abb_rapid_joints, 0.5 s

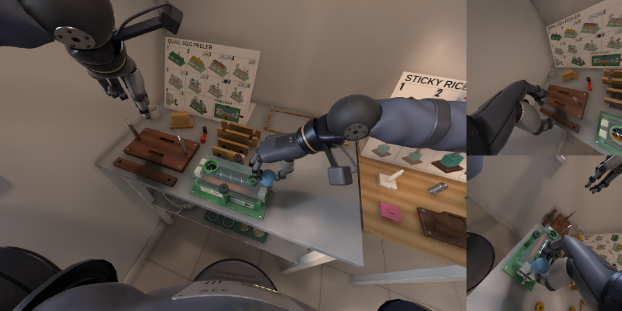R joints 102 49 -100 131 97 -48 -2, 364 -56 161, 0 -1 -100, 13 99 -1, 27, tips 15 25 124, 24 67 125, 7 66 125, -10 43 56, -22 42 51. L joints 147 52 -119 130 90 -93 104, 424 243 302, 0 0 -100, -82 -58 0, 34, tips 15 -22 125, 24 -71 126, 6 -71 125, -10 -40 66, -21 -39 59. Torso joints 689. Base. Head 6 52. Camera 125 9 543, 61 7 -79, 11 -99 0
T_ROB_R: MoveAbsJ [102.5,49.1,-100.0,131.0,97.1,-47.8,-2.2], vmax, fine, tool0;
T_ROB_R: g_MoveTo 26.6;
T_ROB_R: Set_thumb [15.2,24.9,124.0];
T_ROB_R: Set_index [23.5,66.5,125.3];
T_ROB_R: Set_middle [6.7,66.5,125.4];
T_ROB_R: Set_ring [-10.1,42.9,55.9];
T_ROB_R: Set_little [-21.8,41.8,50.7];
T_ROB_L: MoveAbsJ [146.7,52.1,-118.9,130.4,90.3,-93.4,103.7], vmax, fine, tool0;
T_ROB_L: g_MoveTo 33.5;
T_ROB_L: Set_thumb [14.8,-22.4,124.7];
T_ROB_L: Set_index [23.7,-70.9,125.6];
T_ROB_L: Set_middle [6.0,-70.8,125.3];
T_ROB_L: Set_ring [-9.9,-39.9,66.1];
T_ROB_L: Set_little [-21.4,-38.9,59.5];
Set_torso [688.9];
Set_base [0.0,0.0,0.0];
Set_head [6.3,52.3];

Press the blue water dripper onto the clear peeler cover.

T_ROB_R: MoveAbsJ [103.5,41.9,-101.5,128.8,88.3,-45.3,13.0], vmax, fine, tool0;
T_ROB_R: g_MoveTo 12.1;
T_ROB_R: Set_thumb [17.2,51.8,115.0];
T_ROB_R: Set_index [21.6,52.6,121.4];
T_ROB_R: Set_middle [6.1,52.5,119.5];
T_ROB_R: Set_ring [-10.2,43.4,55.6];
T_ROB_R: Set_little [-21.4,41.8,50.6];
T_ROB_L: MoveAbsJ [146.8,52.0,-118.8,130.4,90.5,-93.4,103.6], vmax, fine, tool0;
T_ROB_L: g_MoveTo 33.4;
T_ROB_L: Set_thumb [15.1,-22.5,124.7];
T_ROB_L: Set_index [24.3,-71.0,125.5];
T_ROB_L: Set_middle [5.9,-71.3,125.3];
T_ROB_L: Set_ring [-10.0,-39.9,65.7];
T_ROB_L: Set_little [-20.9,-39.0,59.3];
Set_torso [688.0];
Set_base [-0.1,0.0,0.0];
